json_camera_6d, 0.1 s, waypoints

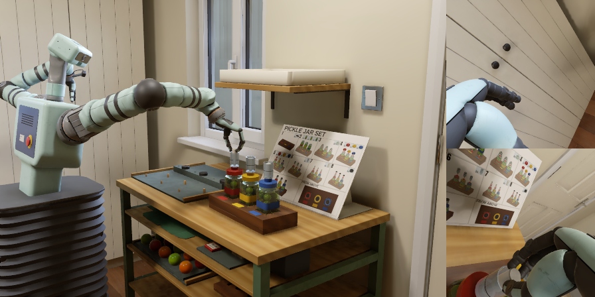R 39 1 1573, 6 98 17, 94 0 -33, 11, tips 12 28 104, 21 51 105, 5 51 105. L -724 -236 2161, 1 98 19, 26 18 -95, 81, tips 13 10 103, 18 -89 104, 3 -90 105. Base. Camera 525, -1 -98 -19
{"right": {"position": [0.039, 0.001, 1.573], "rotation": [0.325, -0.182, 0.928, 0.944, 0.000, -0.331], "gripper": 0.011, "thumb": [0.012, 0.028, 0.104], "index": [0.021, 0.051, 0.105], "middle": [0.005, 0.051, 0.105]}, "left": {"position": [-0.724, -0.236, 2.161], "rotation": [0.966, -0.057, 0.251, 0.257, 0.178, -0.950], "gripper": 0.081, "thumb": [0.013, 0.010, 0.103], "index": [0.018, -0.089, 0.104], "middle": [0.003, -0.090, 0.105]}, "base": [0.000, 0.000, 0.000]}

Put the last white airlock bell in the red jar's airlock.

{"right": {"position": [0.039, 0.001, 1.573], "rotation": [0.325, -0.181, 0.928, 0.944, 0.004, -0.330], "gripper": 0.013, "thumb": [0.012, 0.026, 0.104], "index": [0.021, 0.053, 0.105], "middle": [0.005, 0.052, 0.105]}, "left": {"position": [-0.724, -0.236, 2.161], "rotation": [0.968, -0.053, 0.244, 0.250, 0.182, -0.951], "gripper": 0.081, "thumb": [0.013, 0.010, 0.103], "index": [0.018, -0.089, 0.104], "middle": [0.003, -0.090, 0.105]}, "base": [0.000, 0.000, 0.000]}
